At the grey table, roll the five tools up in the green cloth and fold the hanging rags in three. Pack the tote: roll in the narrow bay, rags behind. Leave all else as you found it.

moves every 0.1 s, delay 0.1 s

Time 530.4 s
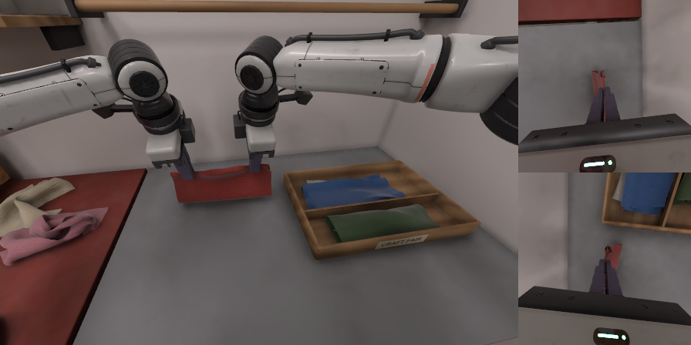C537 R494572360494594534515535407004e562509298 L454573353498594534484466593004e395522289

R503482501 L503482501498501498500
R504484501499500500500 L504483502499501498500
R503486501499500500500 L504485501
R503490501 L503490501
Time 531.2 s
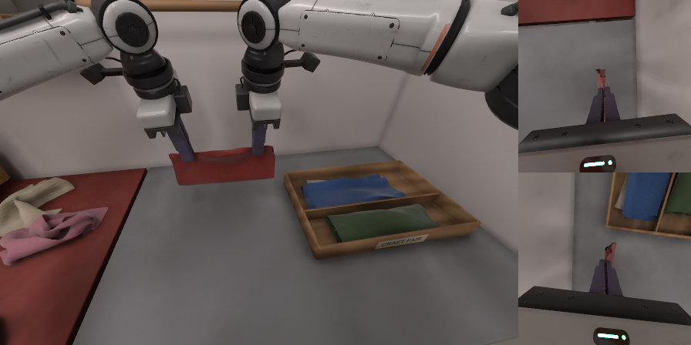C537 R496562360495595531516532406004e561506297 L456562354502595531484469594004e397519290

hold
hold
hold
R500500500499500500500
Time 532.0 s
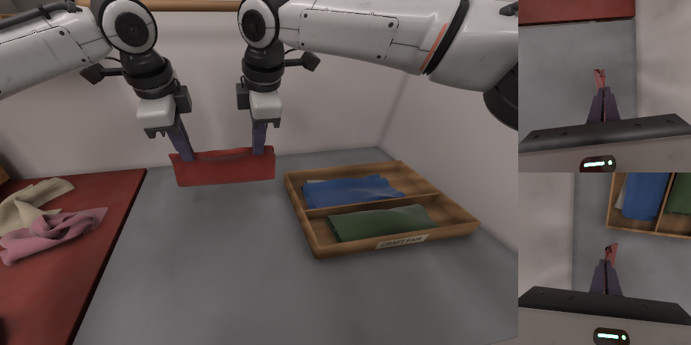C537 R496562360495595531516531406004e561506297 L456562354502595531484469594004e397519290

hold
hold
hold
hold
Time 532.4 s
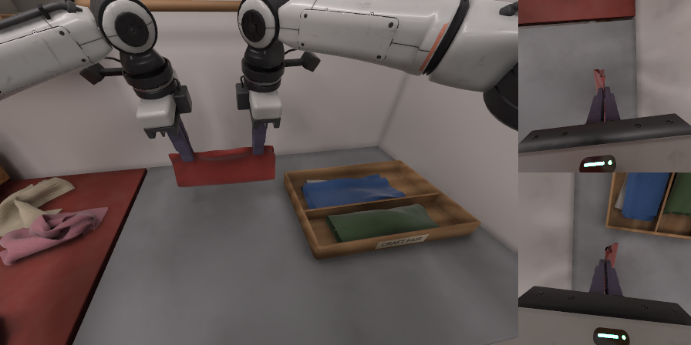C537 R496562360495595531516531406004e561506297 L456562354502595531484469594004e397519290

hold
R507499501 L507499501
R515498502 L514498503500501499500
R522498504501500499500 L522497504501501498500e512496506
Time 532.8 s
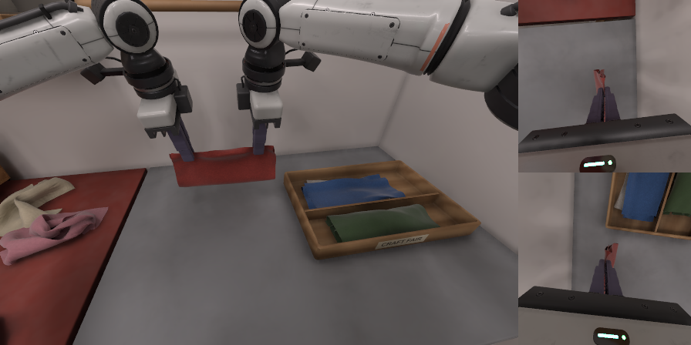C537 R498562361495595531516531406004e562506297 L458562354502595531484469594004e398519290

R526498505 L527497505502501497500e515495507
R528497505501501499500 L529497505502501497500e517496508
R529498506 L529497506502501497500
R529498506e520498494 L528498506502501497500
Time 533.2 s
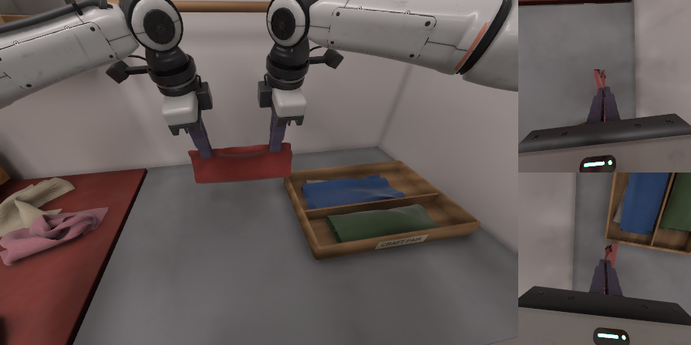C537 R508561363496595532515532407004e570506296 L468561356506594533485468594004e404517294

R529499505501500499500 L528499505502501497500
R529499505 L529499505502502497500
R529500506501500499500 L529499506502502497500
R528500506502500500500 L528500506502501497500
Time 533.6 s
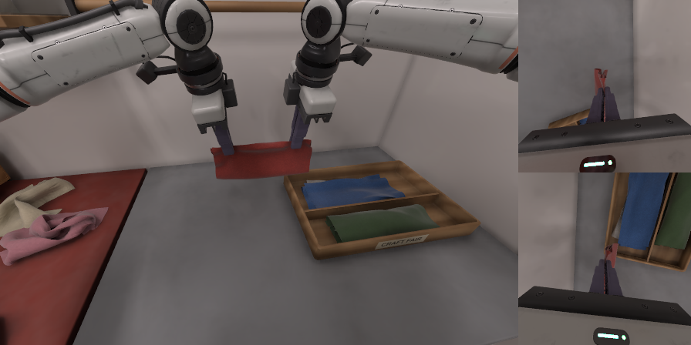C537 R521560365497594534515534407004e580506294 L481560359510593536485466593004e412517297

R528500505502501500500 L528500506503501497500
R529500505502501499500 L529500506503501497500e518498504
R528500506502500499500 L529500506503501497500
R529500507502500500500e518501491 L528500506503501497500
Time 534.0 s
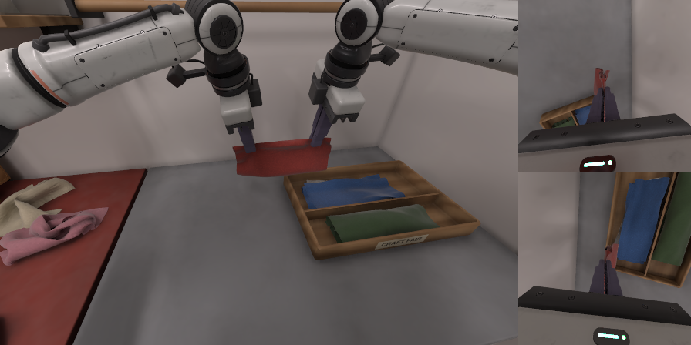C537 R534560367497593536515536408004e588507291 L494560361515591539485464592004e421517299

R529500506502500500500 L528500506503502497500
R529500506502501499500 L528500506503502497500
R528500507503501499500 L529500506503501497500
R528500507 L528500506503501497500
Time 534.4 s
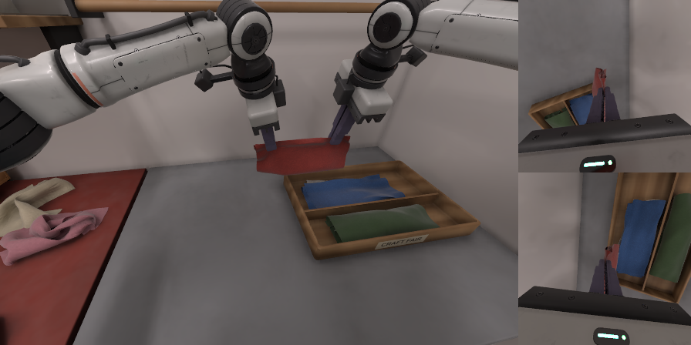C537 R546560370498592539515539409004e596509287 L506560364519589542485460591004e429518301

R529500506502500499500 L528500507503501498500
R528501506503501499500 L528501507503501498500
R528503507503501499500e512503492 L529502507502501498500
R528504508502501499500e511503492 L528504508502501498500
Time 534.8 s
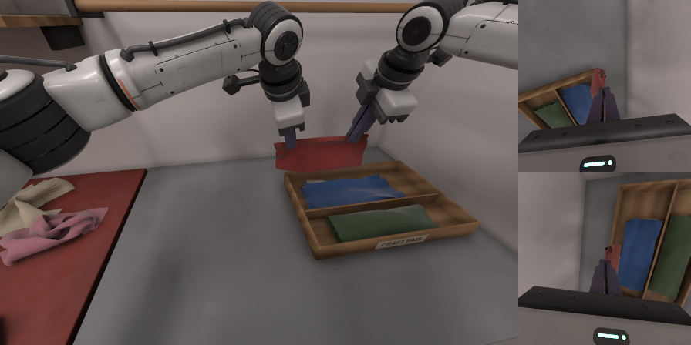C537 R560561374499590543514543411004e604511283 L521561367523586545485457589004e442519301

R528505508502501499500e510505494 L527505508503501498500
R525506507502500499500e509506495 L524506507503501499500
R521505506502500499500e508505495 L521505506502501499500
R516504504502501499500 L516503505502501499500
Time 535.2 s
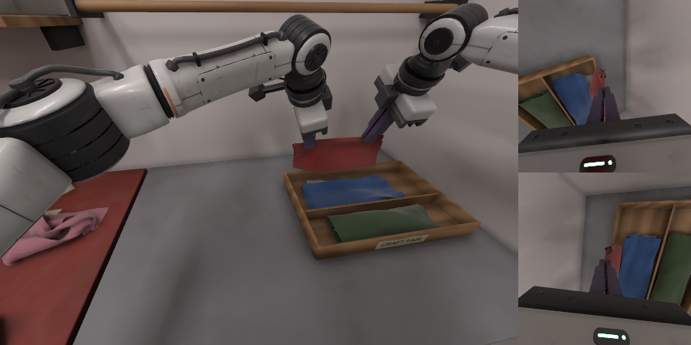C537 R571563377500589546514545412004e607513281 L531563370525584547486455588004e450521301

R512504503 L511503503
R507507503 L507507502501500499500
R504511502 L504511502
R503513501501500500500 L502513501501500500500
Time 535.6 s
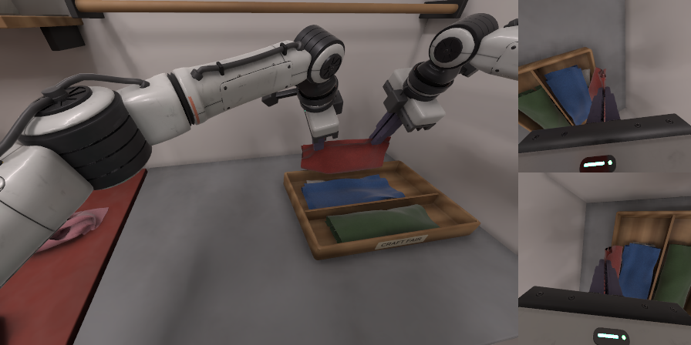C537 R576566378501588547514546413004e609516280 L536566372527583549486453587004e455523300

R502513501 L502513501
R503513502501500500500 L502513502
R502513502 L502513502501500500500
R501508501 L501508501
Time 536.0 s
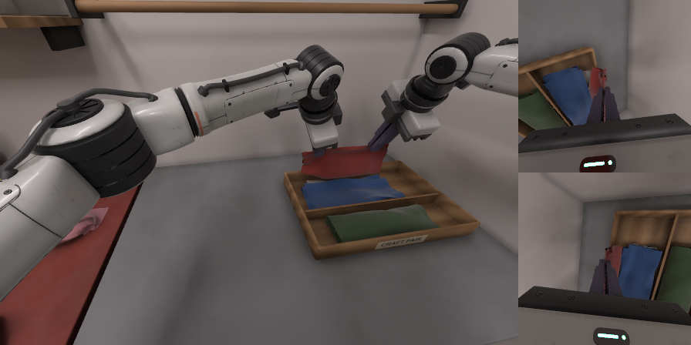C537 R577571379501588548514548413004e611518280 L537571372527583549486453587004e456526301

R501502499 L500502499500500500500
R501501495 L501501495499500500500e501496500
R503503492499500500500 L502503492498500500500
R504502490 L503502489498500501500
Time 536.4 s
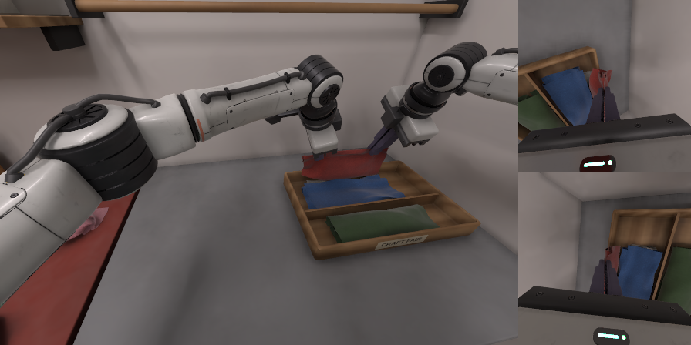C537 R578573378501588548514548413004e612519279 L538573372527583550486452587004e455526301

R503501488499500500500 L503501488499499502500
R503500488 L503500488
R503501489e506497492 L503501489500499502500
R502503489 L502503489
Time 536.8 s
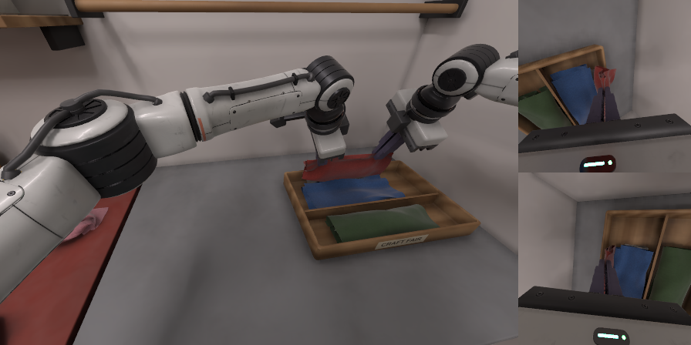C537 R579574373501588547514547413004e615519276 L539574367525584549486453587004e456525300

R503503490 L503504489
R502502494
L500501498
hold
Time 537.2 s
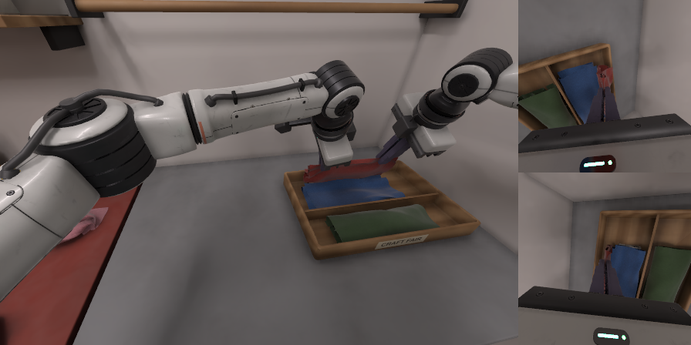C537 R580575369501588547514547413004e617519273 L540575363523584549486453587004e456525300

hold
hold
R501502498 L501501498
R501504495501500499500 L502503495501499501500
R502506493502500499500 L502505493502499502500
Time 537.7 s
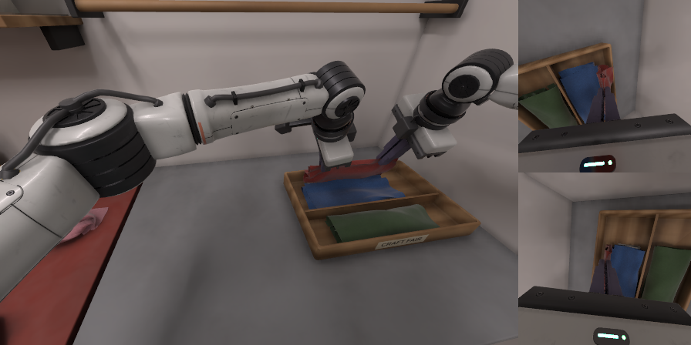C537 R580575369501588547514547413004e617519272 L540575362523584549486453587004e456525300

R502506492503500499500 L502505491502499502500
R502507491503501500500 L502506490502499502500
R502508491502501500500 L502508491502499502500
R502509491502500499500 L501509492501499502500
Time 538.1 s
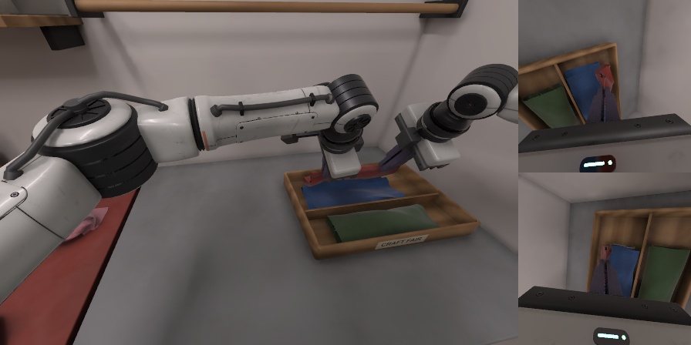C537 R581578365503586551514550415004e621521269 L541578358520583552486450585004e456525300

R501509492 L501509491501499502500
R501509492501501500500 L501508492501499502500
R502509492502501500500 L501509492501499502500
R502510492 L501510493502499502500e505499499
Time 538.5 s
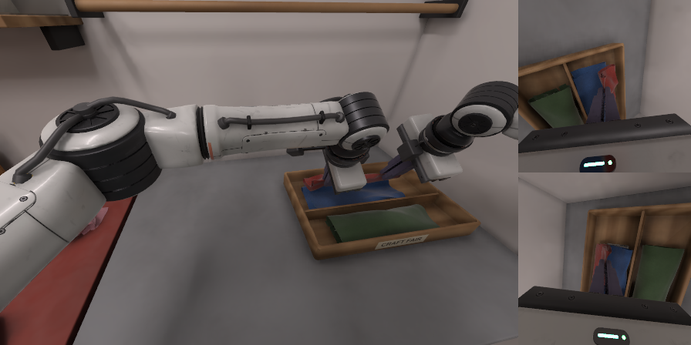C537 R582582361504585553514552416004e623523265 L542582355516583554486448584004e458526300

R501510493502500499500 L501509493502499502500
R500508495502500499500 L501508494501499502500
R500507495502501500500 L501508495501499502500
R501506496 L500506497
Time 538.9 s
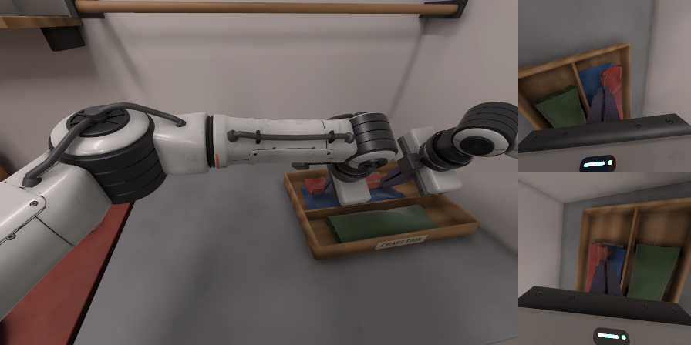C537 R582586359504583556514555417004e625526262 L542586352513582556486445583004e460526299

R501505497501500500500 L500505497501500501500
hold
hold
R500500500
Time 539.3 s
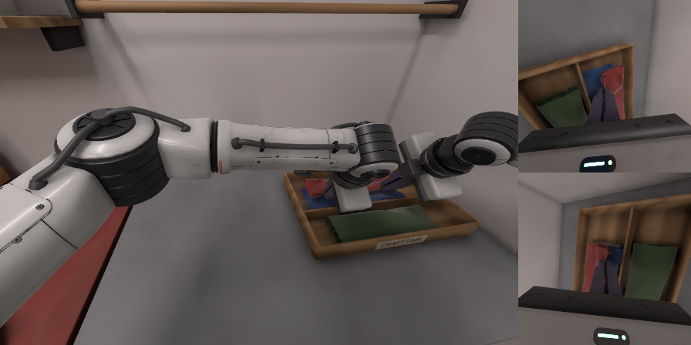C537 R582588357505582557514556418004e626527261 L542588351512581557487444582004e461527299

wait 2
R500501499500500499500 L501501498502500500500
R500503497500501499500 L501502495504500501500
R500503496501501499500 L500503494505500501500
R501503497501501499512 L500503495505500501512
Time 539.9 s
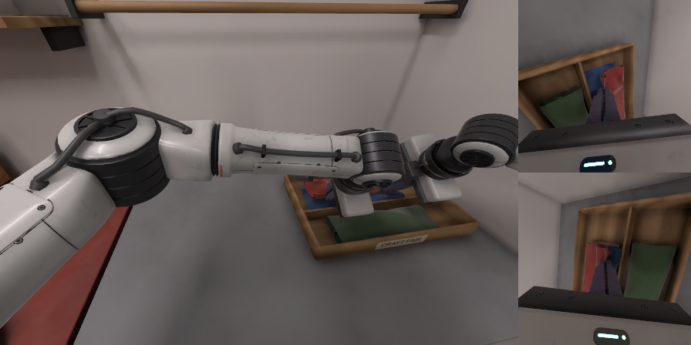C537 R582589356506582557514556418004e626527261 L543589349511578561487440579004e461527299

hold
hold
hold
hold
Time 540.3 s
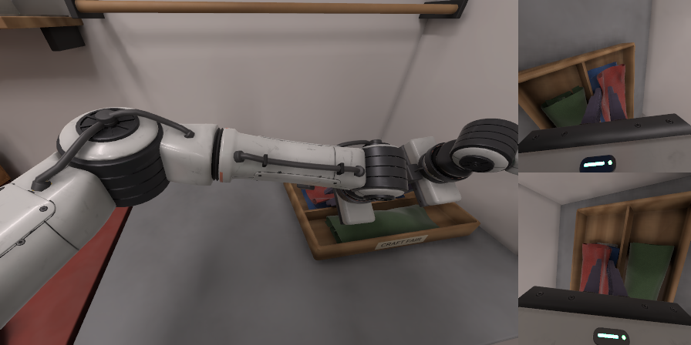C537 R583589356507582557513556418016e627527261 L543589349511577563487438578016e461527299

R500498502 L500498502
R499497504 L499497504
hold
R500499501 L500499501
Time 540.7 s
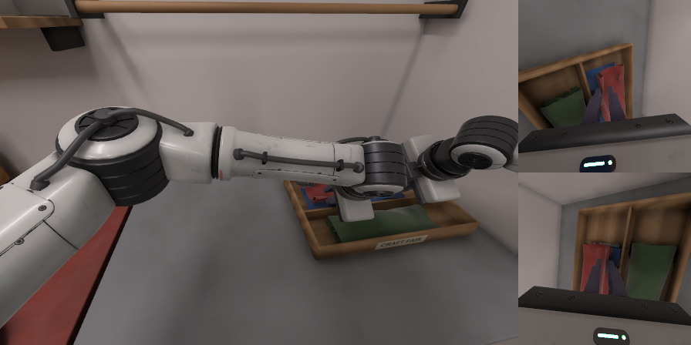C537 R582589357507582557514556418016e626527261 L542588350511577563487438578016e461527299

hold
hold
R500497498 L500497497
R500494495 L499494495
R499492494 L498492494
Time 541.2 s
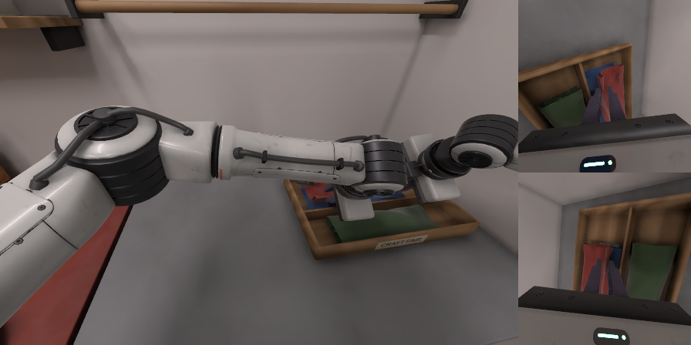C537 R582587357507582557513556418016e626527261 L543587349511577563488438578016e461526299

R499491494 L498492493500499500500
R499490493 L499491492
R499489493499500500508 L499490493499500500507
R497488497495499500500 L497488496495500499500
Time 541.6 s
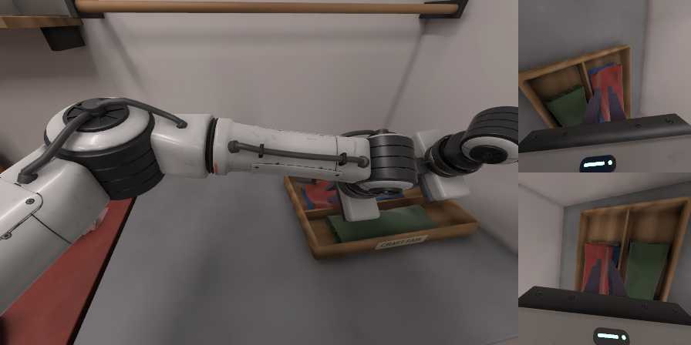C537 R582584354507582557513556418016e627526259 L542584346510577563487438578016e460524299

R495488500490499500514 L495487500490500498514
R493487502488498501500e487485518 L494486502488500498500
R493488502489498501500e487485516 L495488502488500498500e495494500
R496492501493499501500 L497492501493500499500
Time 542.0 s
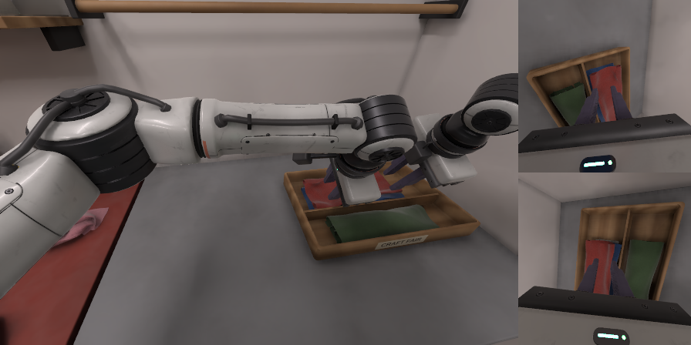C537 R580578353505588547515546412030e624522263 L540578345512584553486449585030e457522299

hold
L500500500500500500500
hold
hold
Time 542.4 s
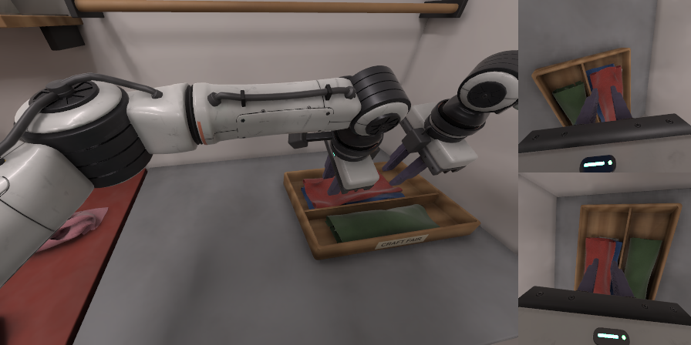C537 R579576354504591541515540410030e622519266 L539576346513587547485454588030e457521299

hold
hold
L500501501
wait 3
R494495497499500500506 L493495496498500501506
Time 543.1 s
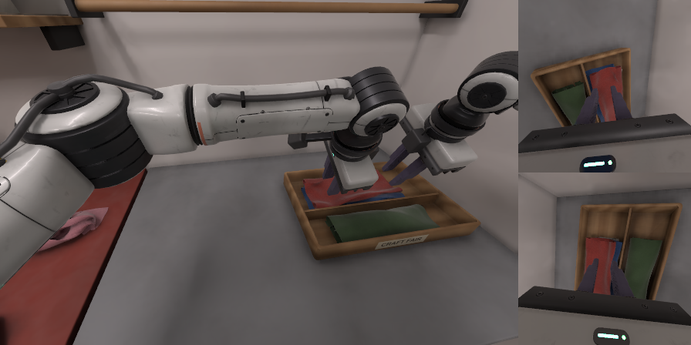C537 R579576354504591541515540410030e622519266 L539576346513587547485454588030e457521299

R487490494498500501516 L484490493497499501516
R480485491497499501500 L475485491496499501500
R476483489496499501525 L469482489495499502525
R473482488495499501500 L466482487494499502500
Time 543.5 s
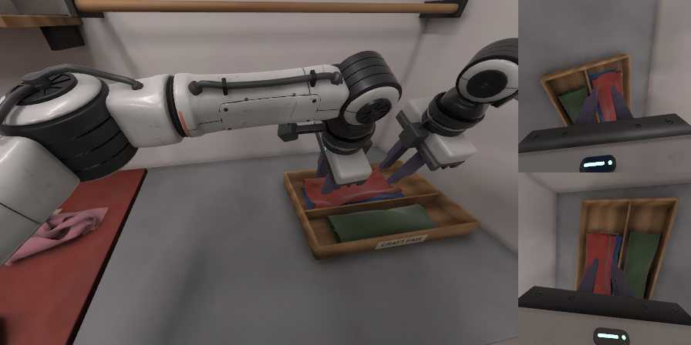C537 R573571351503592538515538409046e619516269 L531571343511589543485458590053e448518300

R472483488495500501507 L466483487494499502507
R471486488495500501500e486485510 L465486487494499502500
R470488488496500501506 L464488487495499502506
R469489488497499501500 L463489487495499502500e471492497
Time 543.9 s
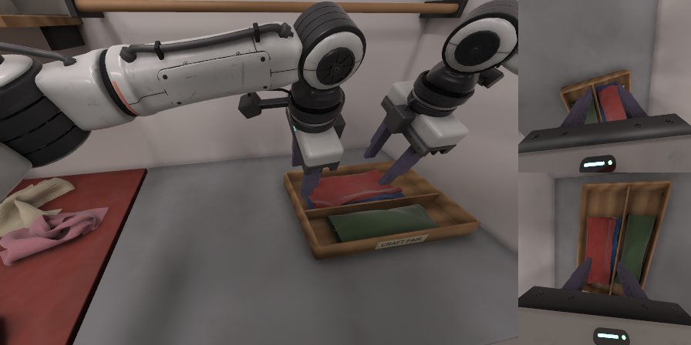C537 R562565346501595533515532407062e614511272 L518565338509593537485465592062e439515300

R468490488496499501506 L463490488495499503505
R469491489496500501500 L462491488495499503500
R469491489497500501505 L462492488496499502505
R469492488497499501500 L463492488496499502500
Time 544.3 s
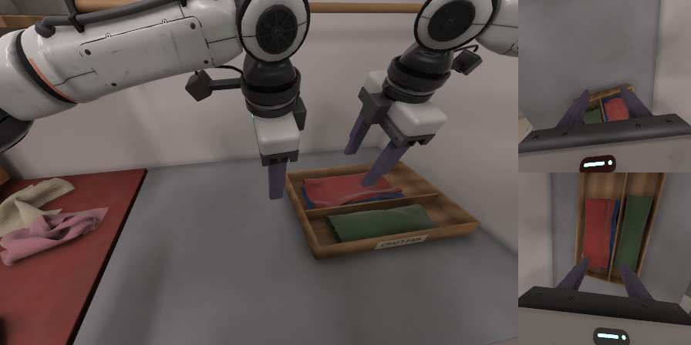C537 R548561341500596527516527405074e607507278 L502560332506595531485471594073e425513299

R468492488497499501504e481488509 L463492488496499502505
R468493489497500501500e480488508 L462493488496499503500
R468494489497500501503e479490509 L462493488496499503503e472493487
R468495489497500501500e479492509 L462494489496499502500e470490483
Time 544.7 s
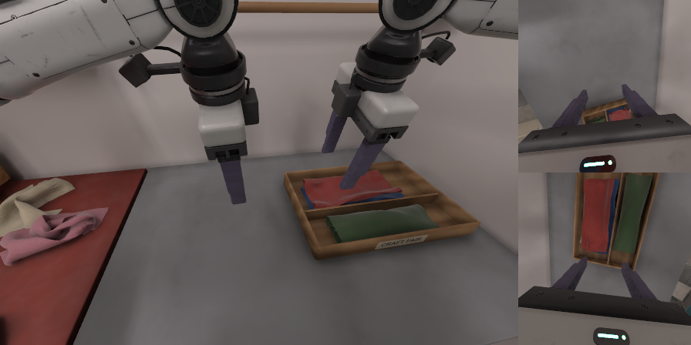C537 R532557335499597523516523404086e596501283 L483557326502597525484476596086e409512294

R468495489498500501503e478492509 L462495489496500502500e470488480
R467496489498500501500e477493508 L461496489496500502500e471493481
R468496489e476493508 L462496489497499502504
R471498490499499500500e478494506 L466498490497499502500
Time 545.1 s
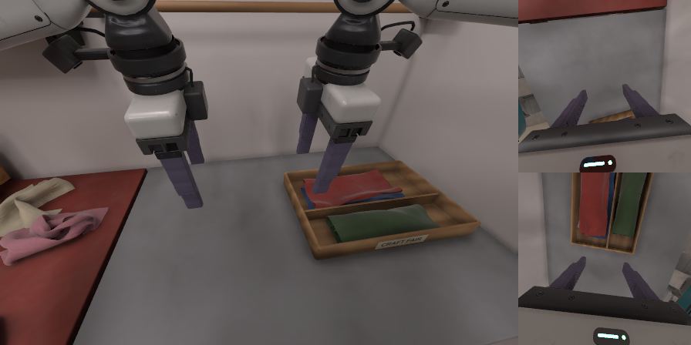C537 R518555330498598519515519403089e586497287 L466554321500598520484480597090e395509285

R475499492498499500500 L470498492498500502500e480495482
R480499494 L477499494499500502500e485493484
R485500495 L483500495
R492500498 L491501498499500501500
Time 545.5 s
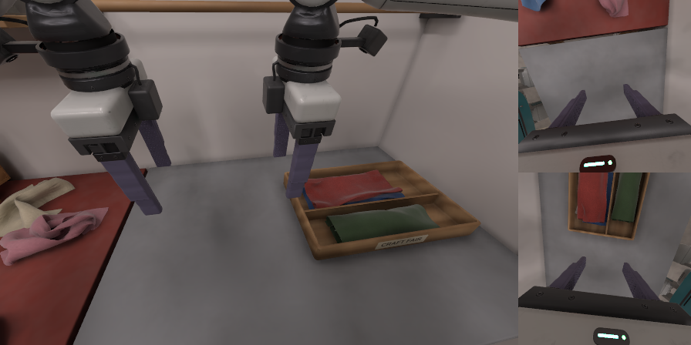C537 R508554327498598517516517403089e579496288 L455554318498598518484482597090e389508280

hold
R501500500 L501500500
hold
hold
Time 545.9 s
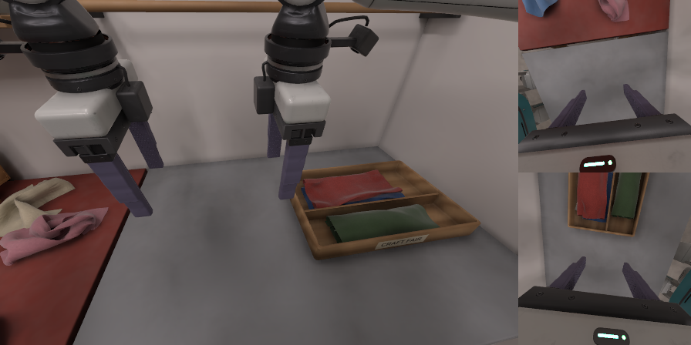C537 R506554327498598517516518403089e578496289 L452554318497598517484483597090e388509279

hold
hold
hold
hold
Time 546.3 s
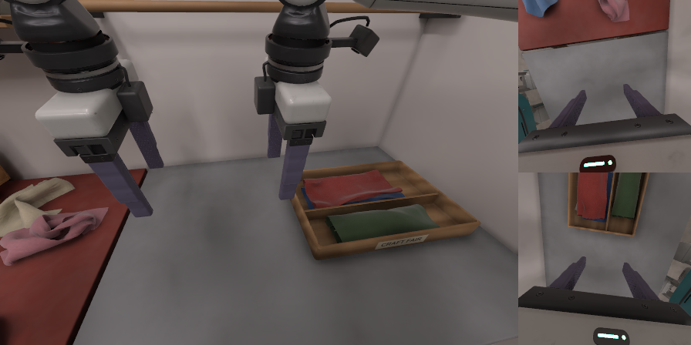C537 R506554327498598517516518403089e578496289 L452554318497598517484483597090e388509279

hold
hold
hold
hold
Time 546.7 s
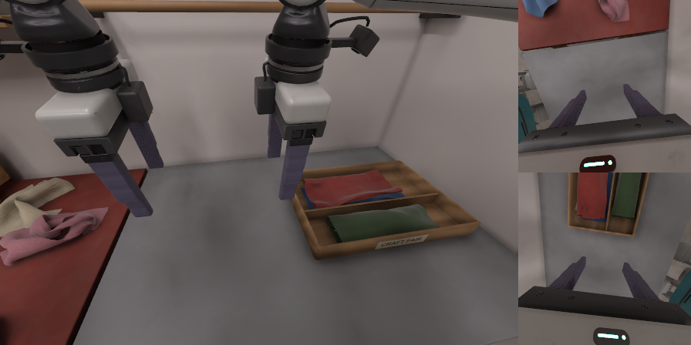C537 R506554327498598517516518403089e578496289 L452554318497598517484483597090e388509279

done
